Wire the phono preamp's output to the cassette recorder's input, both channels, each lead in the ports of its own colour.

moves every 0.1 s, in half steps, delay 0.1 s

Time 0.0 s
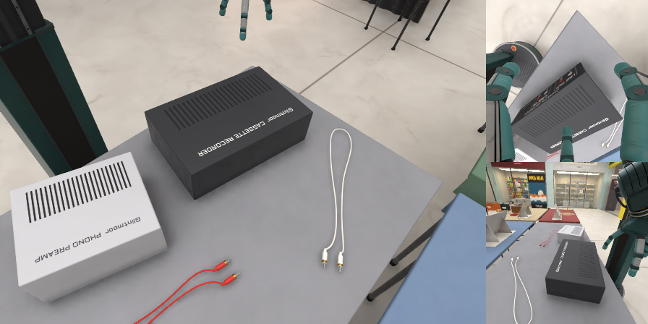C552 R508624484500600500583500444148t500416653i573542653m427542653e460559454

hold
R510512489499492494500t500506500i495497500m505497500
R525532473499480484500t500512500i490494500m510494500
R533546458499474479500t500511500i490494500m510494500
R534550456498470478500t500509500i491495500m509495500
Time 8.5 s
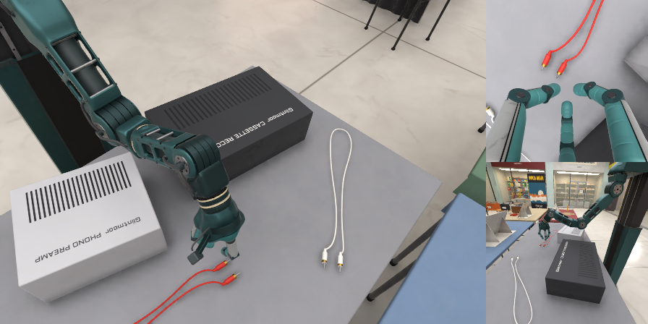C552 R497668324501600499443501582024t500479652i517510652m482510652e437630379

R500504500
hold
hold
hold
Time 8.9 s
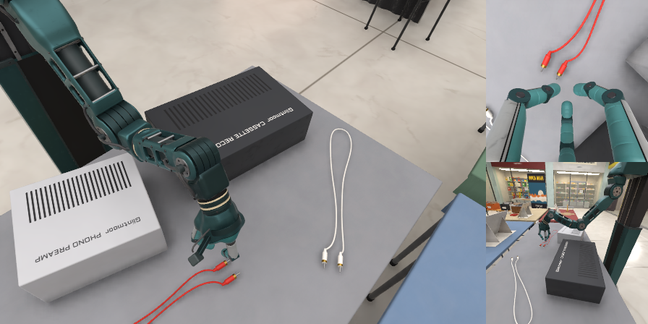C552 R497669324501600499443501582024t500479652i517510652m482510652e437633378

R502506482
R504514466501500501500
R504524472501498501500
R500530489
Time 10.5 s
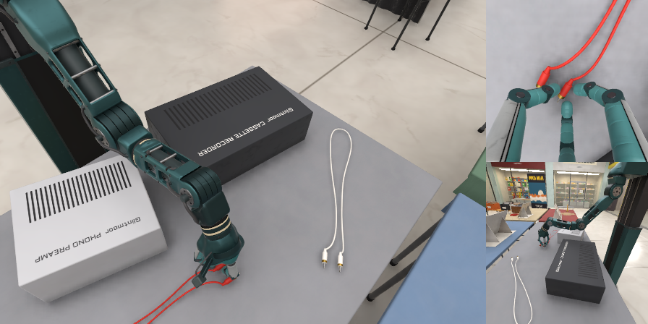C552 R497686320500600500442500582024t500479652i517510652m482510652e437633377

R500508500
hold
hold
Rt500503500i498499500m501499500
Rt500505500i497498500m503498500
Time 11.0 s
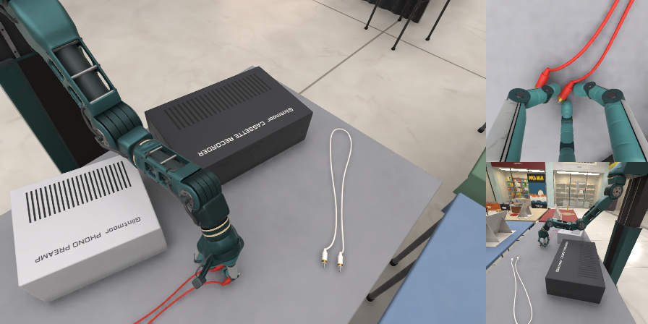C552 R497688320500600500442500582023t500480652i517510652m482510652e437633377

Ri496498500
Rt500505500i496498500m504498500
Rt500501500i499500500m500500501
Rt500513493i485491491m515491491
R500504500t500525485i471483478m529483478
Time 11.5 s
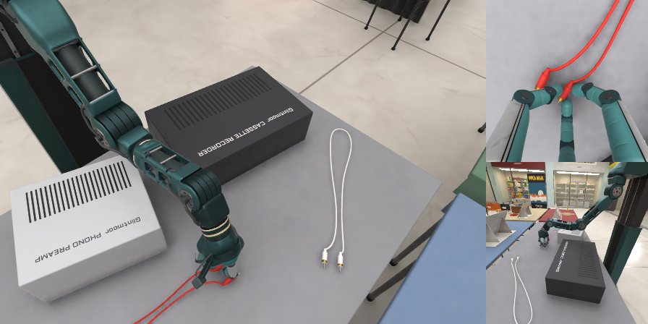C552 R497688320500600500442501582018t500483653i515509653m484509653e437633377

R500504500t500532477i463479466m536479467
R500506500i468481470m532482471
hold
hold
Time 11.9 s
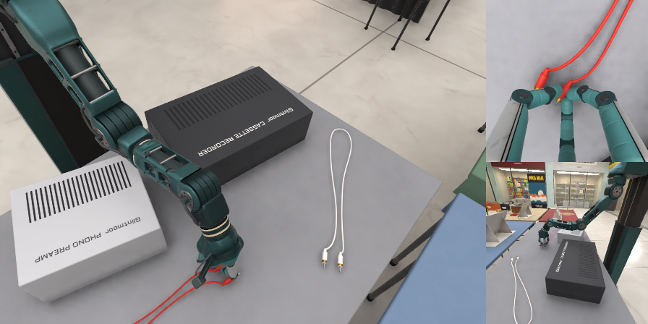C552 R497688320500600500442501582005t500483652i507504649m493504649e437633377

R500500500
R500496500
R501488499
R501478499
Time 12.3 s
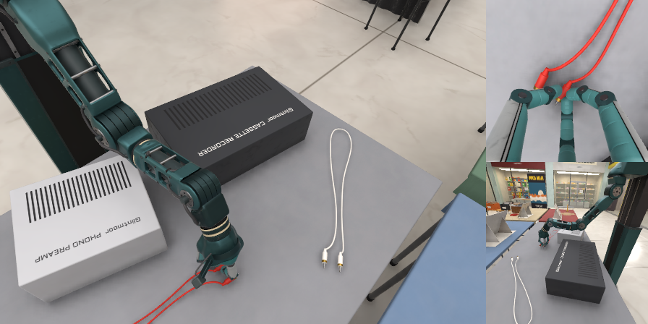C552 R497688320500600500442500582005t500483651i507504649m493504648e436634377

R500466500
R500454500
R500438500
R500430500
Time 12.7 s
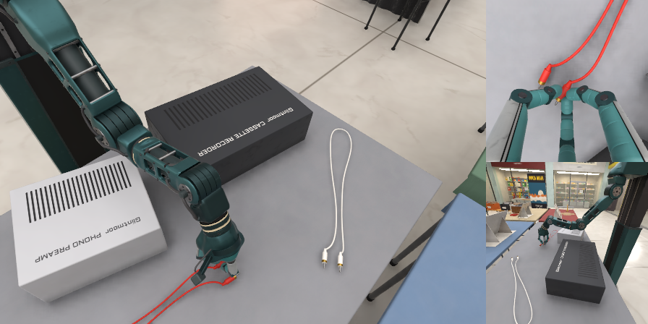C552 R497681320500600500442500582005t500483652i507504649m493504648e437633377

R500452500
R500482500
hold
hold
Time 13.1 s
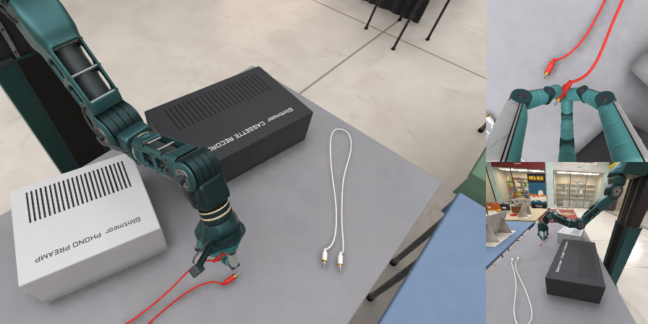C552 R497671320500600500442501582005t500483652i507504649m493504648e438631376

hold
R498486510499514499500
R499470520499526496500
R501464527499532496500
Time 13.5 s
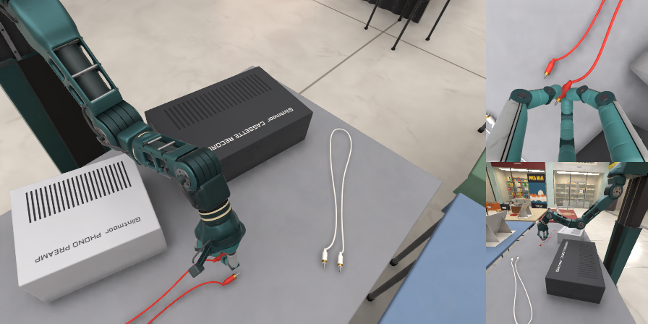C552 R497671321501600499445501584005t500483652i507504649m493504648e438632376

R499466528499532496500
R499466528497532497500
R498466527497532497500
R499466525499532496500
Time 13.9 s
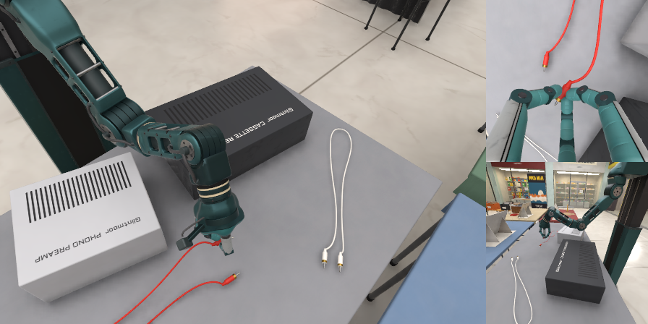C552 R497663326504600497466504594005t500483652i507504649m493504648e440633380

R498466527499532496500
R498464527499532496500
R499468525497530497500
R501482516499520499500
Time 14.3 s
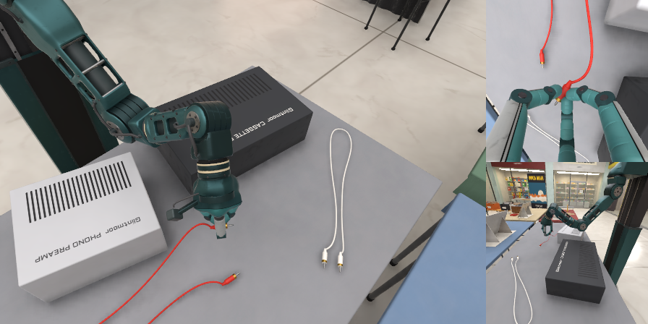C552 R497656332507600495490506599005t500483652i507504649m493504648e442632383

R500494506
hold
hold
hold
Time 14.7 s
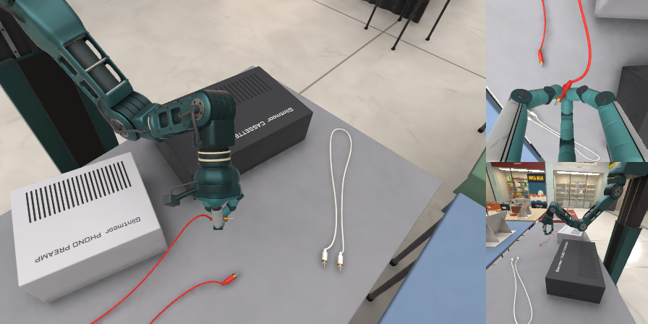C552 R497653334507600493499507600005t500483652i507504649m493504648e444632384

hold
B499500500
B495500500
B486500500
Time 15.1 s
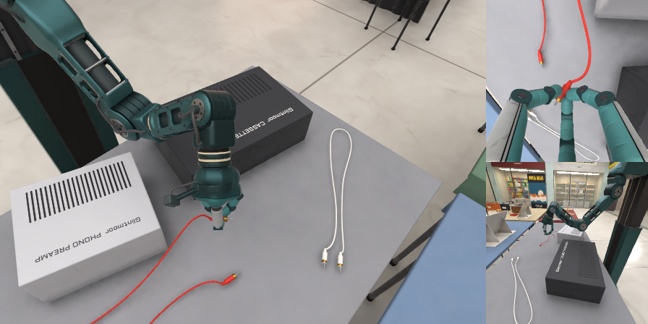C552 R497653334507600493498507600005t500483652i507504649m493504648e444632384

B476500498
B465500494
B456501491
B448501491
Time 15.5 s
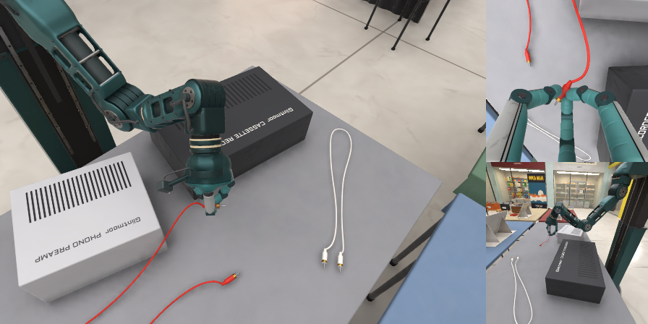C552 R490654344507600494497507600005t500483652i507504649m493504648e438631392

B442502493
B437502495
B433502497
B431502499
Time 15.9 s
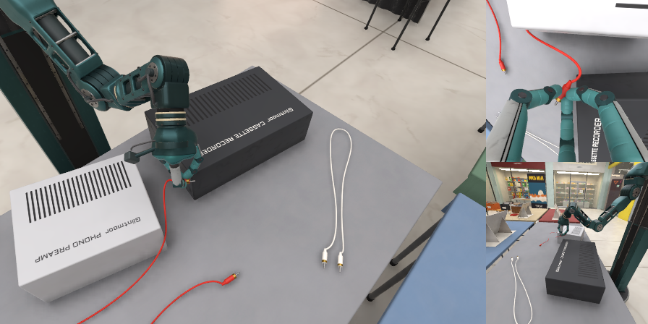C552 R471653360507600494498507600005t500483652i507504649m493504648e420632408

B430502500
B431502501
B434501502
B438501503
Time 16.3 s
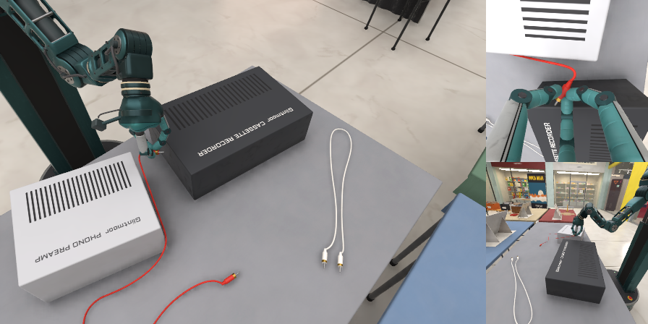C552 R450653381507600493498507600005t500483652i507504649m493504648e399632428

B444501503
B451501502
B459501503
B468501503
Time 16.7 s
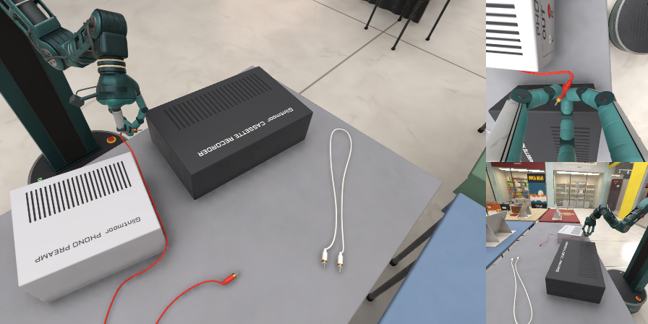C552 R434653398507599493498507600005t500483652i506504648m494504648e383632446

B479501503
B489501502
hold
hold
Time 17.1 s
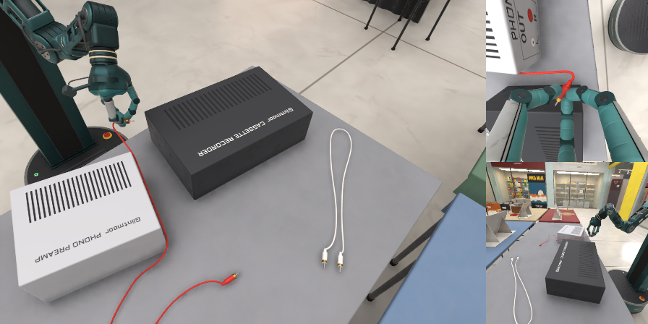C552 R429653404507599493497507600005t500483652i506504648m494504648e376632453

hold
hold
hold
hold
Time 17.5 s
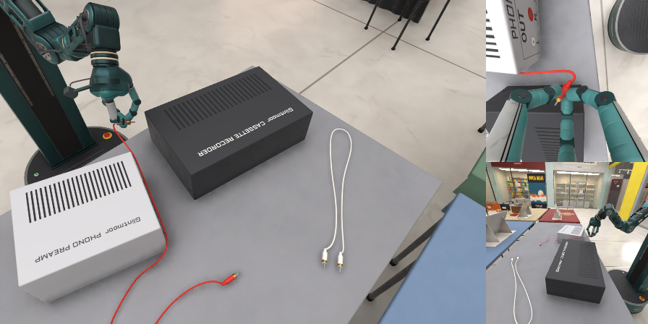C552 R429653404507600493497507600005t500483652i506504648m494504648e376632453

hold
R494504500500502500500 B500500500
R469524502503512503500
R439546505505524506500
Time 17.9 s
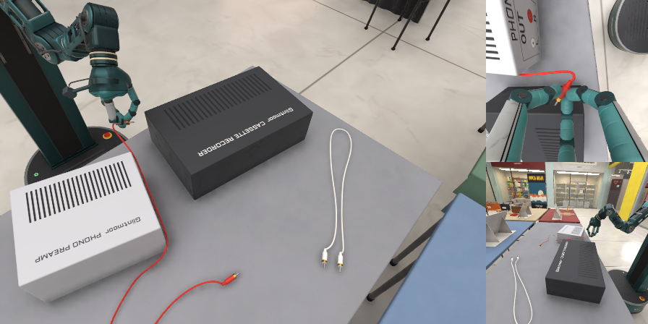C552 R428654404507600493499507600005t500483652i506504648m494504648e375632453

R428558504507530507500
R436562502507532507500
R466566493505532506500
R499570484506532503500
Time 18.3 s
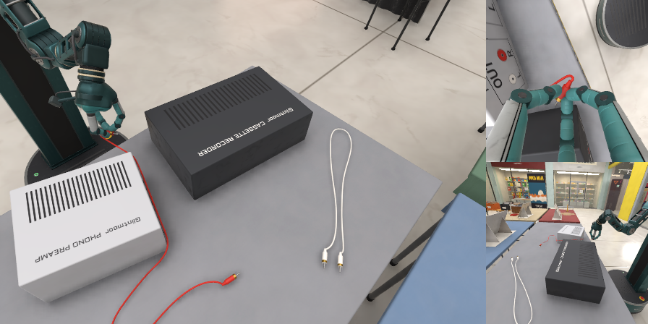C552 R414666404501600497520502598005t500483652i506504648m494504648e368638455

R525576477504530502500
R534578477503526500500
R525568485500516500500
R510550496
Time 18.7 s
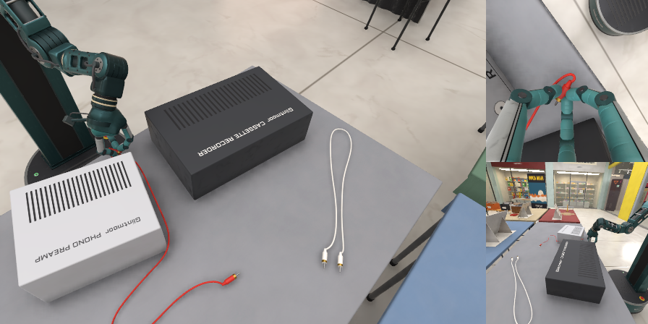C552 R419683400499600500540500592005t500483652i506504648m494504648e371635452

R503526500
hold
R500500500
hold
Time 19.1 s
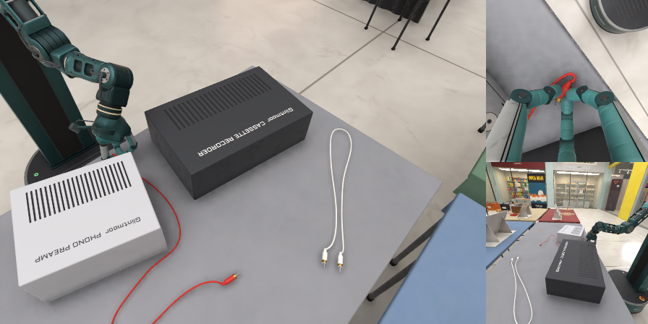C552 R420687400500600500541500591005t500483652i506504648m494504648e372634452

Rt500534479i472484473m528484473
Rt500526485i479488482m520488482
Rt500510496i496498497m504498497
Rt500499500i510506503m490506503
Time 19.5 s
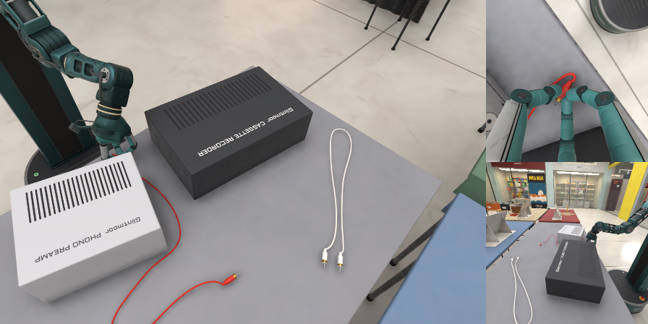C552 R420687400500600500540501591005t500482652i506504648m494504648e372634452

Rt500497500i512507504m488507504
Rt500497501i513508505m487507505
Rt500498501i510506504m493504503
Ri502501501m498501501
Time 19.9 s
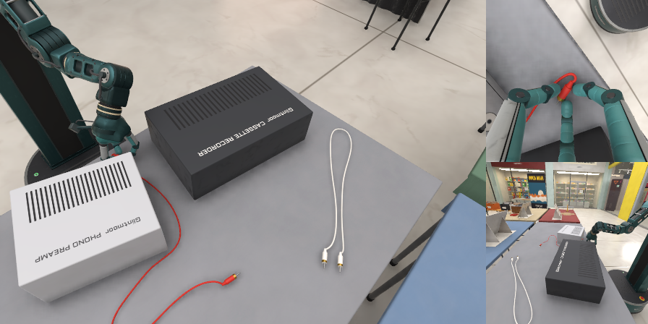C552 R420687400500600500540500591025t500479652i518511653m482511653e372634452

Rm501499500
Ri498499499
Rm501499499
hold
R500496500t500503500i497498500m502499500
R500476500497498500500t500506498i494497498m506496498
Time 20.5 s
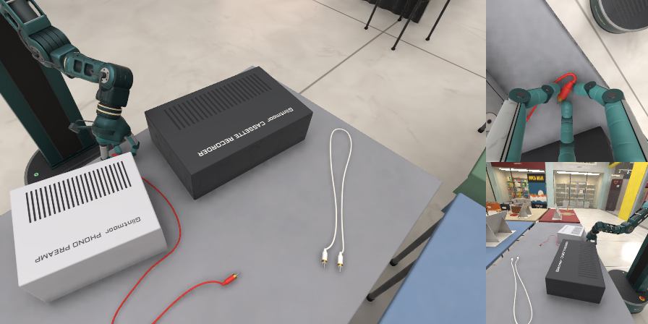C552 R420687400500600500540500591025t500479653i518511652m482510652e372634452

R500456500490494498500t500502500i498499500m502499500
R500460503480488496500
R500478503472482496500
R497490503469480496500
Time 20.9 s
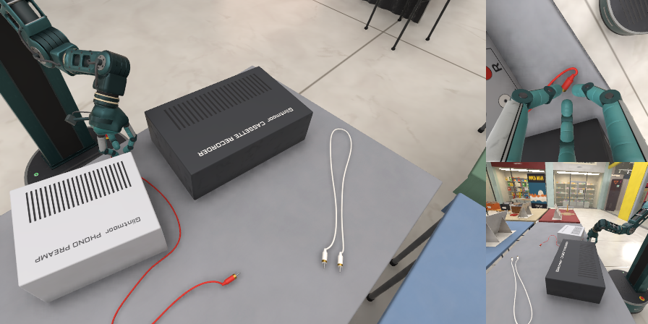C552 R420680400502599490535509593018t500482653i515509652m485509652e370636455

R497492503469478496500
R496492501469478496500
R497494503468480494500
R496496501468480494500
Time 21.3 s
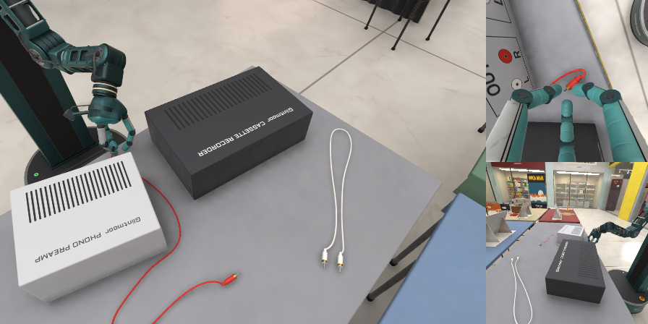C552 R419678399510593465519533593019t500482653i516509652m485509652e360645465

R494498503468478494500
R493500504468478494500
R493500504471478494500
R491500502471476494500
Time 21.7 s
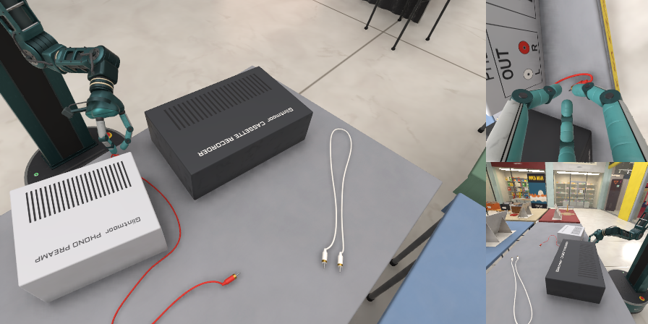C552 R418678400519584449508550586019t500482653i516509652m485509652e351649470

R490500501471476494500
R489502502471476494500
R489502502472474496500
R487504504475472496500
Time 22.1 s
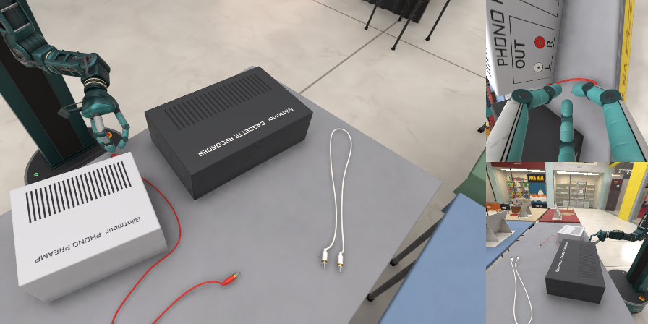C552 R417677400532571437496567574019t500482653i516509652m485509652e339652476

R486502502476470498500
R486502502477468499500
R486500502482466501500
R484500504487464504500
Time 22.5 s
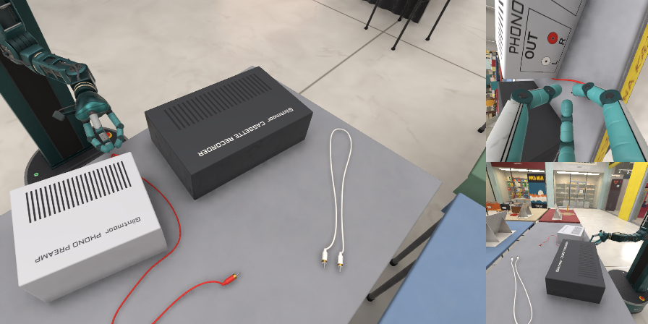C552 R414677400547560435481579559019t500482653i516509652m485509652e328654481

R483500505493464504500
R484500506497466506500
R490498504500476503500
R496494501499488499500
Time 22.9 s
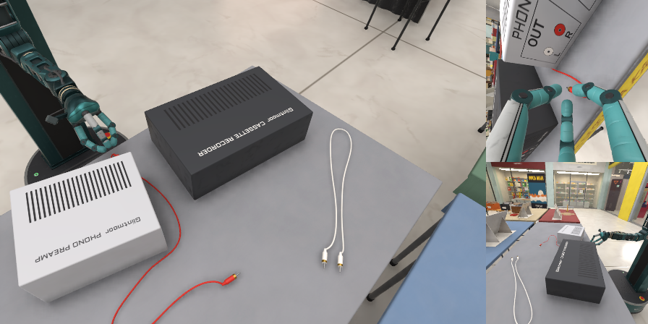C552 R411677401560559445465580548019t500482653i516509652m485509652e322654485

hold
hold
R501496499499498501500
R509486498494490500500
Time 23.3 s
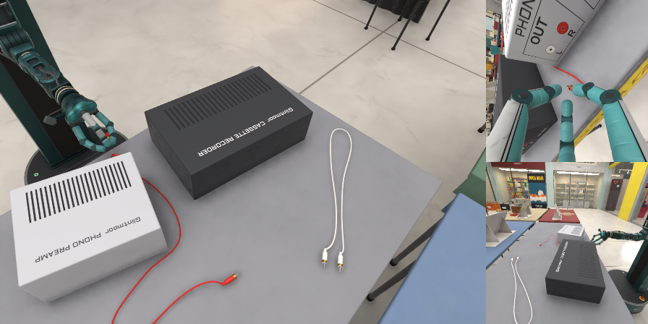C552 R411677402562558447464581547019t500482653i516509652m485509652e322654486

R514478498493480501500
R513480499493474504500
R506490500495472510500
R497500503498472513500
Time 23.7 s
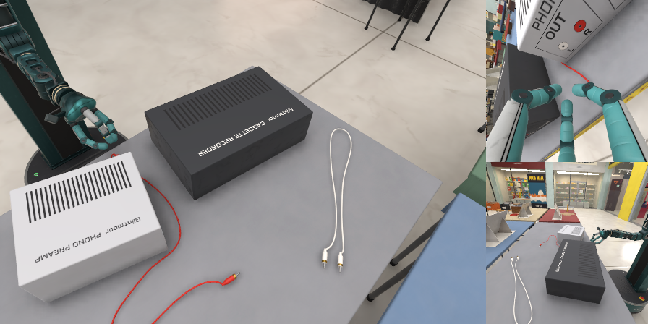C552 R414673402568557454456582537019t500482653i516509652m485509652e323654485

R490510504502476517500
R483520505505478520500
R479524503508482520500
R483516502507490513500
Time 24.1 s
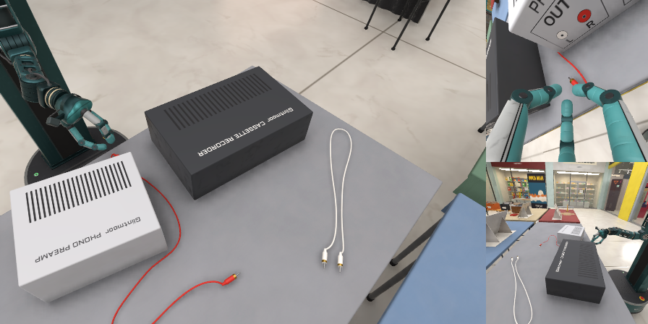C552 R411676403567566467440575529019t500482653i516509652m485509652e325654483

hold
hold
hold
R519510494
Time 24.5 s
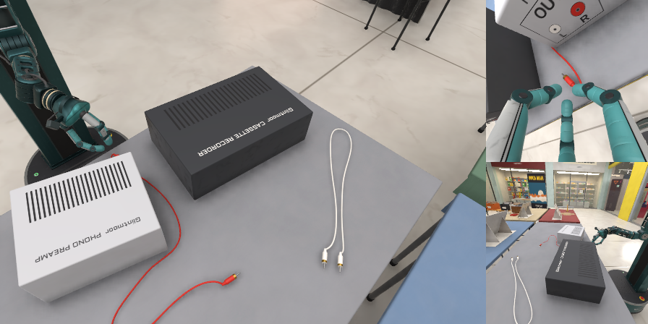C552 R409678403565570470437572529019t500482653i516509652m485509652e326654482

R535522487
R543526485
R539526486
R524522491
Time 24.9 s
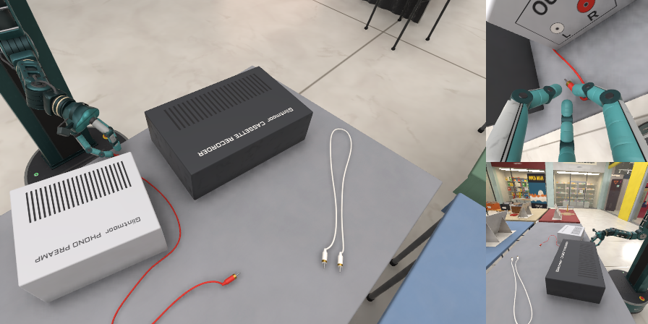C552 R416682401565570470436572529019t500482653i516509652m485509652e329654478

R509520498
R500516500
R499514501
R500508500
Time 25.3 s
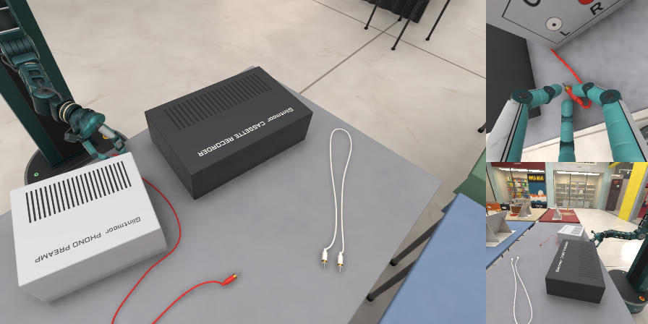C552 R418686400565570470437572529019t500482653i516509652m485509652e331653475

Rt500503500m502499500
Rt500506500m504498500
R501504501
Rt500505500m504498500
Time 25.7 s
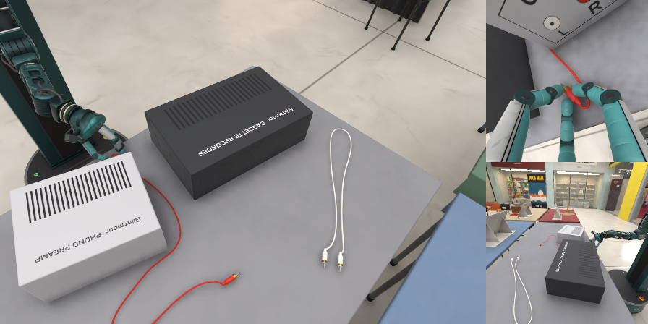C552 R418687400565570470437572529015t500486653i516509652m487508652e331653475

R501504501t500502499i498499499m502499499
Rt500505497i493496497m506497497
Rt500507496i489494495m510494495
R501504501m509495495
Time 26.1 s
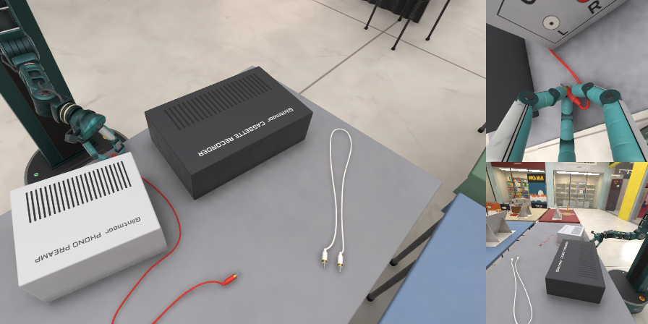C552 R418687400565570470437572529008t500491651i515508652m490506652e331653475

R501502501
R501498501
R501494501
R501488501
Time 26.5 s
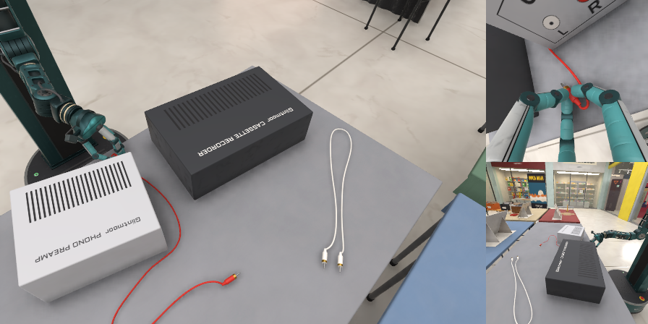C552 R418687400565570470436572529005t500494649i514508652m490506651e331653475

R500478500
R499466499
R499456499
R500438500
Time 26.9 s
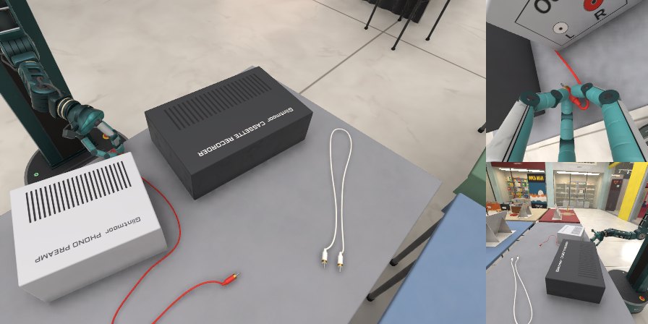C552 R418681400565570470436572529005t500494649i514508652m490506651e331653476

R500430500
R500452500
hold
R501498499
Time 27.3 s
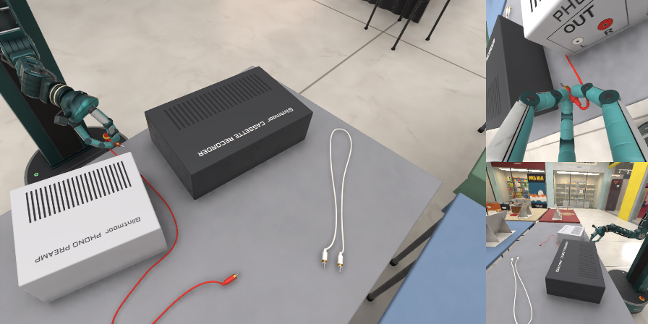C552 R418670400565570470437572529005t500494649i514508652m490506651e331653475

hold
R500500500
R497502500499500499500
R483510491495504488500
